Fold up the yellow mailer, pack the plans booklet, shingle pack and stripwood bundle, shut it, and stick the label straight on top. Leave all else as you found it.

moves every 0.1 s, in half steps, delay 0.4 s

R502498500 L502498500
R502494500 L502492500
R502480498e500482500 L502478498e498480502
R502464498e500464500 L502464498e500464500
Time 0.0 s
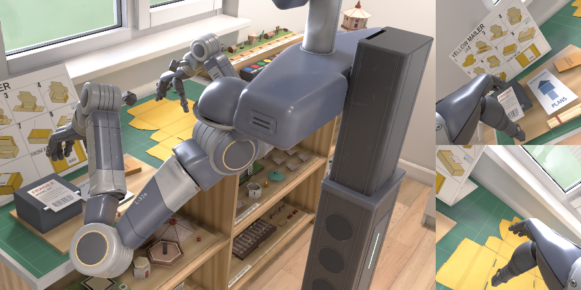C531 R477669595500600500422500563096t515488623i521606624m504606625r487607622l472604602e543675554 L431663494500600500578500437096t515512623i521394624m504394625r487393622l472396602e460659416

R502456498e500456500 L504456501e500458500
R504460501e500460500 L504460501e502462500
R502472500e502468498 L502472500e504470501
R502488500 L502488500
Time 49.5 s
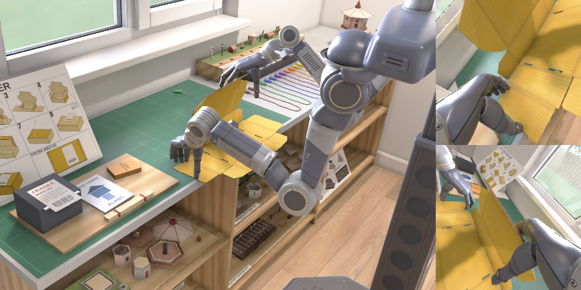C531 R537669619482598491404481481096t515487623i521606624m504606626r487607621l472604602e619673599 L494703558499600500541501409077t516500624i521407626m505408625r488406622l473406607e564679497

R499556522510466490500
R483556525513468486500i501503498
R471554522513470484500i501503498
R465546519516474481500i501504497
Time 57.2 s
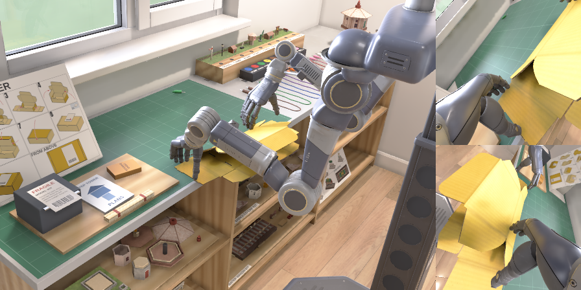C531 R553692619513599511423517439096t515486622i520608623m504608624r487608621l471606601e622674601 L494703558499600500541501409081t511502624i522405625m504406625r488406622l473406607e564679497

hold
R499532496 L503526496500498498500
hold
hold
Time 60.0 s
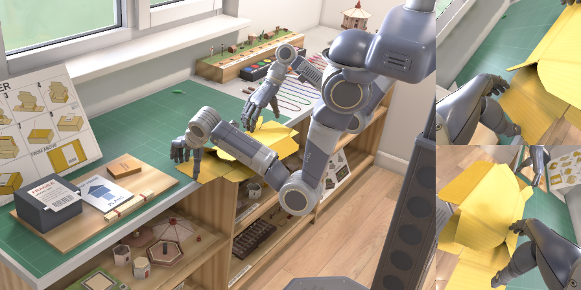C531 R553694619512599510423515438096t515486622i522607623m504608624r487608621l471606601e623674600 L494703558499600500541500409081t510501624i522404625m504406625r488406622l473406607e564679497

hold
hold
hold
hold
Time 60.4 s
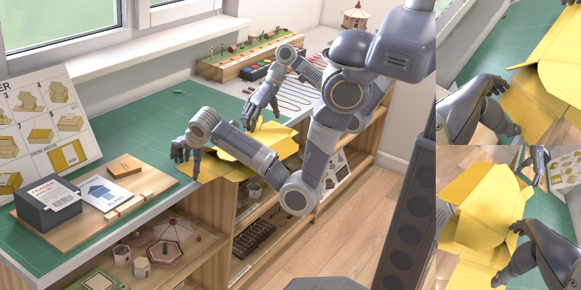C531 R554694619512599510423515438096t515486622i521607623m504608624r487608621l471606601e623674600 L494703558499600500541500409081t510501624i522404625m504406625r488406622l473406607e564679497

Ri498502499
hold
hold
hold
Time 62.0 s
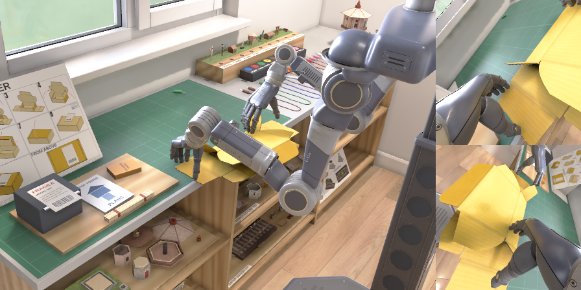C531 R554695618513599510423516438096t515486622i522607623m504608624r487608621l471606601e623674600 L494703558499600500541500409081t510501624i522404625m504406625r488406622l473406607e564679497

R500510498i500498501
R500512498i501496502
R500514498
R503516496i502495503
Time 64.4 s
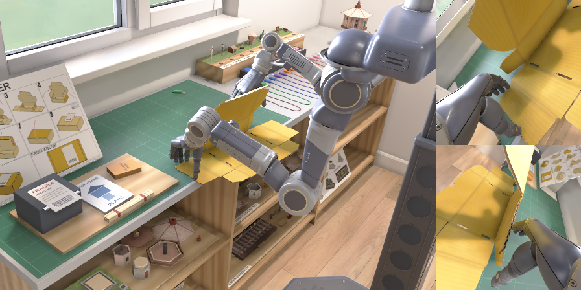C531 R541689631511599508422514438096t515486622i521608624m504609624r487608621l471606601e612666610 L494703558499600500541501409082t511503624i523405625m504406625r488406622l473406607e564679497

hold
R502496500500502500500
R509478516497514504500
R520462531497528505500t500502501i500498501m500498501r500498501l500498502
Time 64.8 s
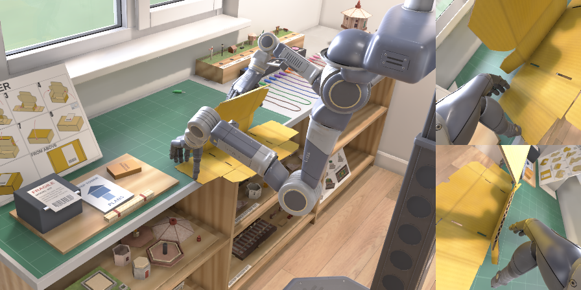C531 R539690633511599508422514438096t515486622i521608624m504609624r487608621l471606601e611665611 L494703558499600500541501409082t511503624i523405625m504406625r488406622l473406607e564679497

R532470533496534507500t500505501i500496501m500499500 L505524495
R542486533496534509500t500504501m500497501r500498501
R547496530496534511500t500507502i500496501r500497500l501498501
R547500528498534512500t500514503i500493502m500494501r500496500l501497502 L505522495
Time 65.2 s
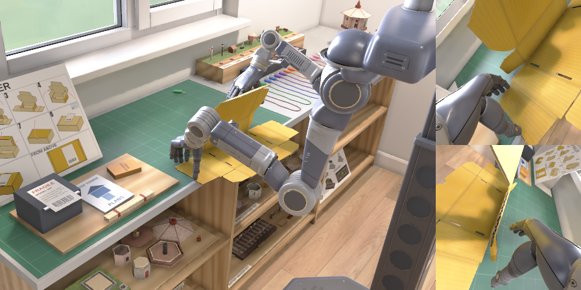C531 R542684637508600505414510450096t515486623i521607624m504608625r487608621l471606601e612665612 L494703558499600500541501409082t511503624i523405625m504406625r488406622l473406607e564679497

R550502527498534512500t500501501i500498501m500499501
R550502525498534510500t500500499i500498500m500496500r500496500l500499500 L503520496
R550504515498534510500t500498500m499500500l500498501
R549506502498534512500t500510502i500494501m500496500r500495500l500496502
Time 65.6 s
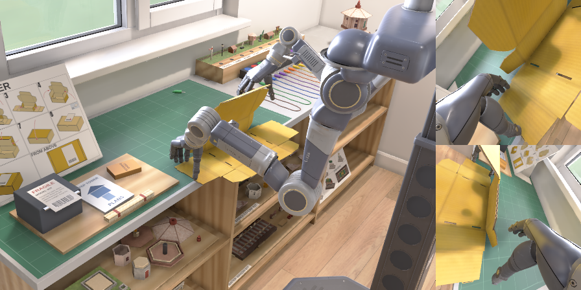C531 R551683643501600501404502471094t515494625i521601625m504605625r487604622l472603603e620671607 L494703558499600500541501409082t511502624i523405625m504406625r488406622l473406607e564679497

R549510482499534512500t500502500i500498500m500495500l500499501 L505518495
R549512463502534511500i500496500r500495500l500497502
R551514449502534511500m500496500l500499501
R549516441502534511500t500500499i500498500m500495500r500496500l500497501 L503516496
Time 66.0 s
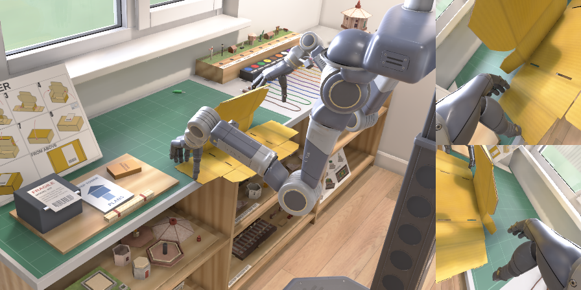C531 R562684647492600500400492498089t515496625i521598626m504602625r487600621l472600604e629676599 L494703558499600500541501409082t511502624i523405625m504406625r488406622l473406607e564679497

R543520440502534511500i500498500m500495500l500496502
R533526441502532511500t500503500
R515540446502532509500t500506501i500498500 L503514496
R498550451503528507500t500517501i500492501m500496500
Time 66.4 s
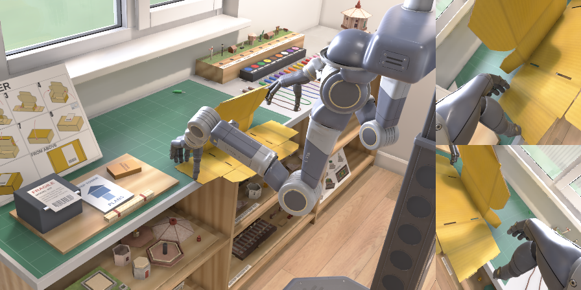C531 R573687637484599504404483524082t515498625i521594626m504596625r487595621l473597606e643680577 L494703558499600500541500409081t511502624i522405625m504406625r488406622l473406607e564679497

R494552470503516505500t500502500i500501500m500499500
R494550491t500508500i500496500m500497500 L505512497t504497500
R488532508t500491499i500504499m500502500
R482510517
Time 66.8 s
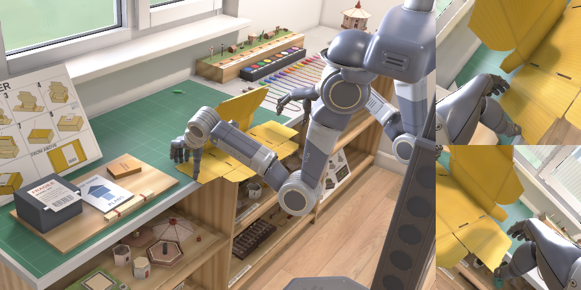C531 R577695625479597511414477546071t515505626i521591626m504592625r487593621l472594607e660675555 L494703558499600500541500409081t511502624i522405625m504406625r488406622l473406607e564679497

R479500520500496500500 L502512498500496500500
R481500521500494500500 L502512498500492500500
R481500521500492500500t499499499 L504512499500490498500
R479500522500492500500 L504512499500490498500
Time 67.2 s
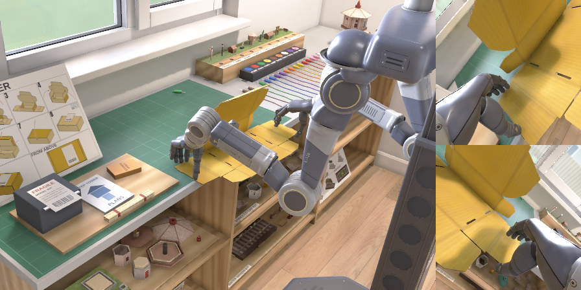C531 R574702626478597512415475547072t515504625i521591626m504592625r487593621l472594607e661674555 L494703558499600500541501409081t511501624i522404625m504406625r488406622l473406607e565679497

R479500522500492500500 L505512497500492500500t504498501
R481498521500492500500 L505512497500492500500
R489498512
Rt500501501
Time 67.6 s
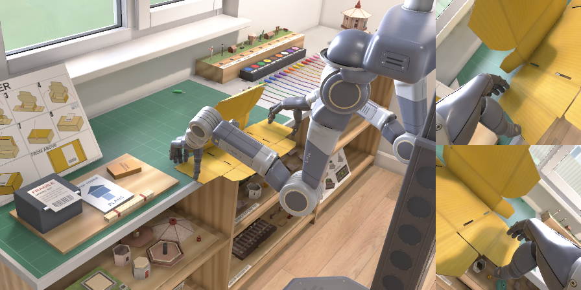C531 R570702631478597510413476543077t515501624i521592626m504592625r487593621l472594607e656677562 L494703558499600500546501411081t511501624i522404625m504406625r488406622l473406607e566679497

hold
hold
Rt500501500
hold
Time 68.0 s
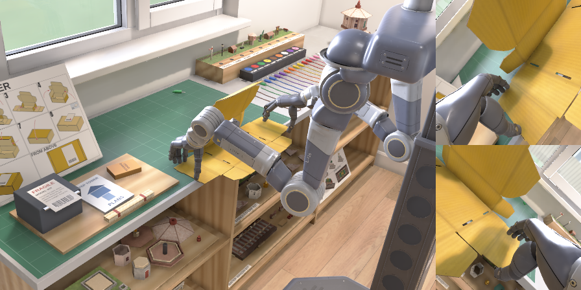C531 R567702634478597510412476540076t515501625i521592626m504592625r487593621l472594607e652679566 L494703557499600500549500413081t511501624i522404625m504406625r488406622l473406607e566679497

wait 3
R509488494t500499500i500502500m500502500r500501500l500501499 L506504499
R517478489t500495500i500505500m500505500r500505500l500504498 L506494499
R512472490 L504484499
R505470495t500496500i500504500m500504500r500504500l499505498 L502476498
R500470498t500496500i500504500m500504500r500504500l499506497 L502470498t500501500
R500472500t500496500i500504500m500505500r500504500l499506497 L502464500t500502500i500499500m500499500r500498500l499497499
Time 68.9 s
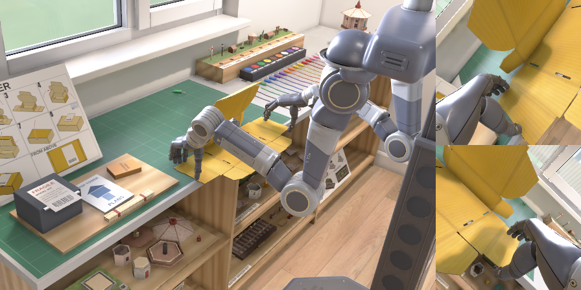C531 R569700633478597510412476540080t515499625i521594626m504594625r487595622l473593608e653678564 L494703558500600500549500413079t514500624i521406625m504406625r488406622l473406607e566679497

R502470500t500495499i500505499m500506499r500506500l499506497 L500460500t500503500i500498500m500498500
R502472500m500504500r500504500 L500460498r500498500
R500482498 L502474498
hold
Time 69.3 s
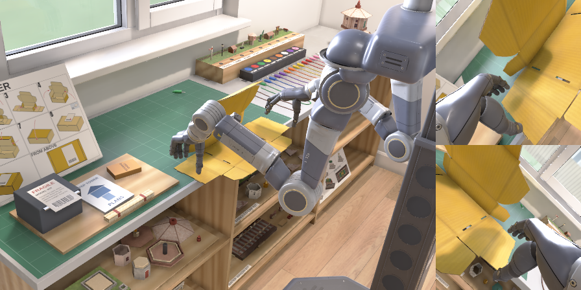C531 R569694632478597510412476540092t515493624i521601626m504600626r487600622l473598606e652679566 L495696557499600500549500413079t515501624i521406625m504406625r488405622l473405607e564679498

hold
R502500500
B499500500
B490500500
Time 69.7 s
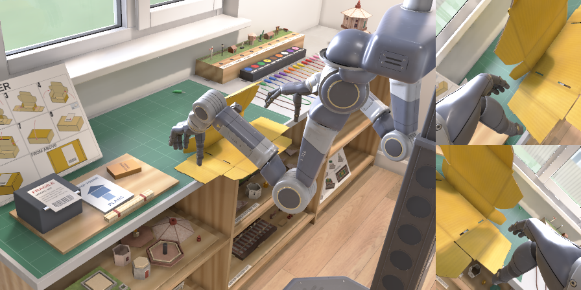C531 R569690632478597510411476540096t515490624i521604625m504604625r487604622l472603603e651679567 L495691557499600500549500413083t515503624i521404625m504404625r488404622l472403606e561678498

B475501500
B461502500
B454502499
B456502499
B468501500
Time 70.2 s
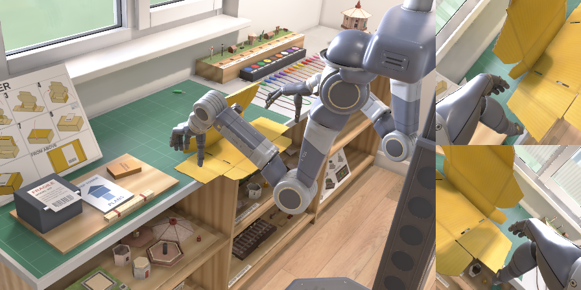C531 R574690628478597509411476540096t515490624i521604625m504604625r487604622l472603603e655679564 L499691554500600500549500413083t515503624i521404625m504404625r488404622l472403606e565678495

B485500500
hold
hold
hold
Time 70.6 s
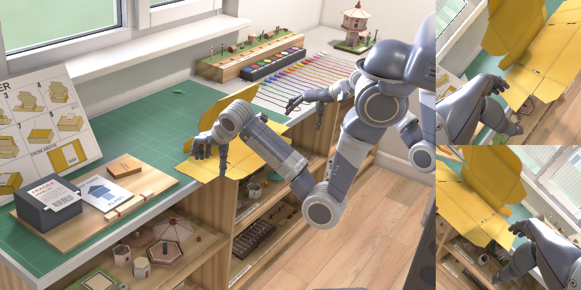C531 R589689616477597510412475540096t515490624i521604625m504604625r487604622l472603603e669679552 L513690541499600501549501413083t515503624i521404625m504404625r488404622l472403606e579678483

hold
hold
hold
hold
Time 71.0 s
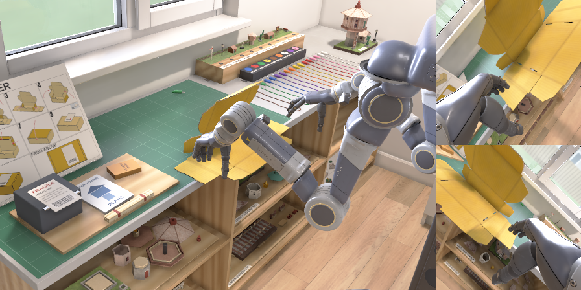C531 R587690618478597509411476540096t515490624i521604625m504604625r487604622l472603603e669679552 L512691543500600500549500413083t515503624i521404625m504404625r488404622l472403606e579678483

hold
hold
R501508476503492507500 L517498524500516500500
R500518451503484513500 L535498548500532500500
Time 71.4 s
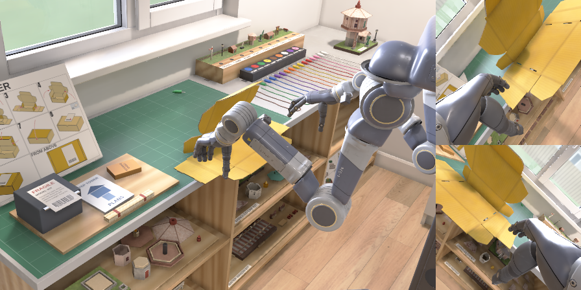C531 R588690617478597510412476540096t515490624i521604625m504604625r487604622l472603603e669679552 L513691542500600500549500413083t515503624i521404625m504404625r488404622l472403606e579678483

R498522442503480517500 L541496558500538500500
R497522444503480517500 L539498557500538500500
R497524446503482515500 L539498559500538500500
R497524446503480515500 L538498561500538500500
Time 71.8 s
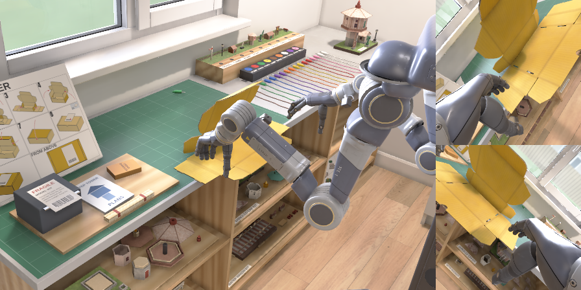C531 R587692612473596509411471534096t515490624i521604625m504604625r487604622l472603603e673677547 L516691548500600500538500408083t515503624i521404625m504404625r488404622l472403606e578678484

R497522446505480517500 L541500568500536500500
R497522446505480517500 L543504576502536498500
R499524447503480515500 L546506585502536498500
R497524446503482515500 L545508589500534500500
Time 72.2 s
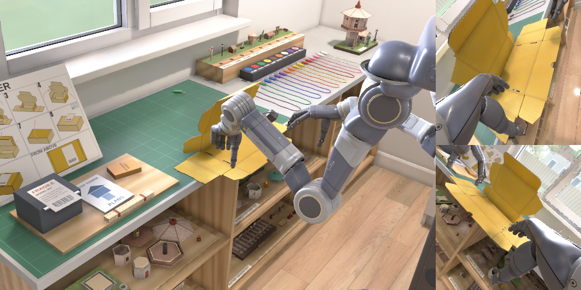C531 R586697599460591506411459520096t515490624i521604625m504604625r487604622l472603603e682673538 L525691561500600500510500400083t515503624i521404625m504404625r488404622l472403606e572676488

R494528452503484515500 L530510582500530500500
R491536457503486515500 L512510570502524500500
R487548463501492516500 L493510554502516500500
R484560470501496516500 L480514537502510500500
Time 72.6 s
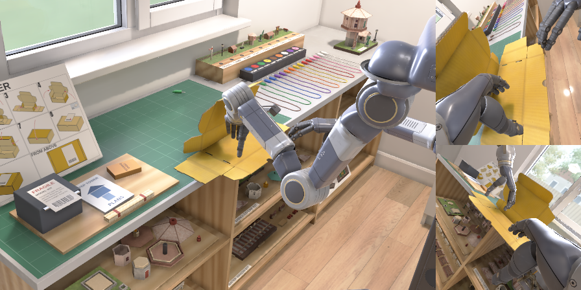C531 R585702587448586502415448505096t515490624i521604625m504604625r487604622l472603603e689669535 L534692580500600499482499402083t515503624i521404625m504404625r488404622l472403606e564671496

R483564474501498516500 L477524524502506500500
R482560478501498516500 L482534517502504500500
R480548488501498513500 L490536510
R476532497500498508500 L495534503
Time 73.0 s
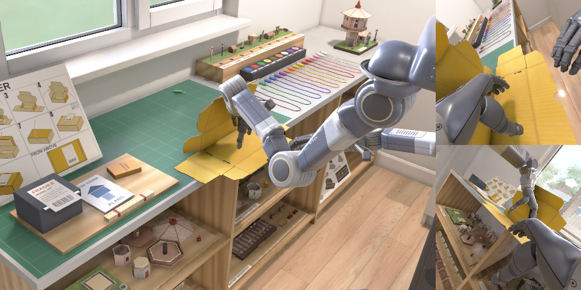C531 R581712579438579499421438499096t515490624i521604625m504604625r487604622l472603603e690669535 L533695593500600499468500405083t515503624i521404625m504404625r488403622l472403606e558665505

R469516512 L500530500
R465504521 L500528498
R476500517500500500500 L501530496
Lt500498500m499497501
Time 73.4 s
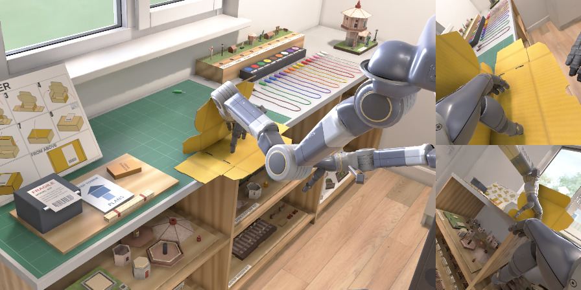C531 R576723576431572498428431498096t515490624i521604625m504604625r487604622l472603603e684672537 L530703596500600500467500406083t515503624i521404625m504404625r488403622l472403606e557664507

Lt500497500
Lt500496501m498495502
Lt500495501i499499500
Lm498494502
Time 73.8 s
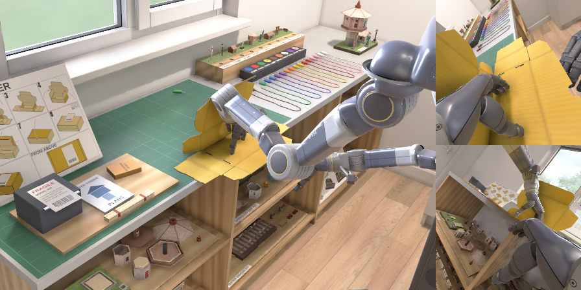C531 R571724579431572498428431498096t515490624i521604625m504604625r487604622l472603603e680675542 L530703596499600502466501406085t515505624i521404625m505406624r488403622l472403606e557663508

R498502502 Lt499495501
R497502504 Lt499494501m497494502
Lm497493502
Lt499494501
Lm497492502
Lt499493501
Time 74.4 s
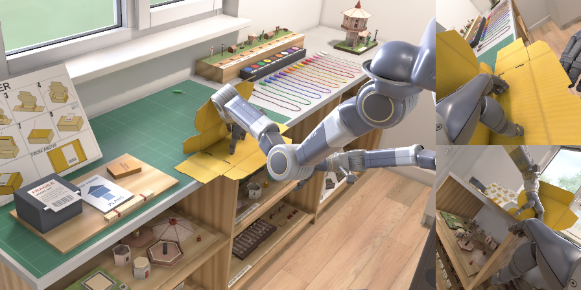C531 R571724580431572498428431498096t515490624i521604625m504604625r487604622l472603603e680675542 L530703596499600502466501406084t515504624i521403625m505406625r488403622l472403606e557664507

R500482500500500498500 Lm497492501
R505450497500500492500
R502430500499500484500 Lm497491501
R492424509501500478500 Lt499493501m496491501
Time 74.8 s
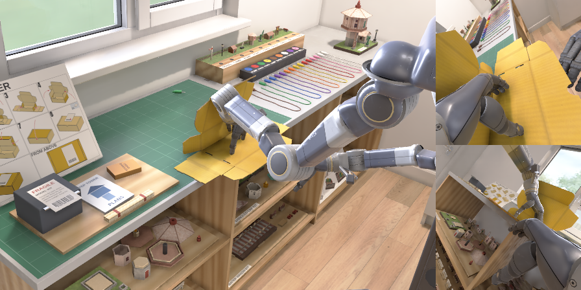C531 R571724580431572498428431498096t515490624i521604625m504604625r487604622l472603603e680675542 L530703596499600502466502406084t515504624i521403625m505406625r488403622l472403606e557664507

R482424517501500474500l501502499
R470430526500500471500r500502499l501504498 Lt500493501m497491501
R460442533500502469500l500506497 Lm498491500
R454456535501506467500l499508496
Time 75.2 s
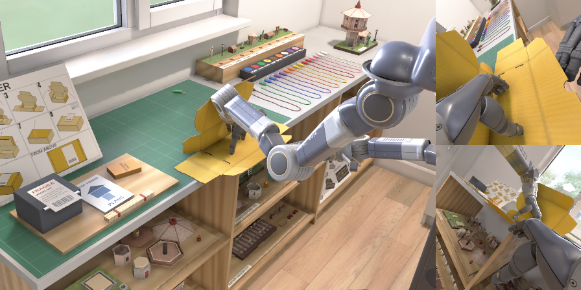C531 R572709580442581498419442498096t515490624i521604625m504604626r487603622l472598605e685673542 L530703596499600502466502406084t515503624i521403625m504405626r488403622l472403606e557664507

R452468535501510467500 Lm499491500
R455482531498514469500l499502499
R458494526498516471500r498505499l500499501
R465506521499516475500r497506499 Lt500495501m500495501
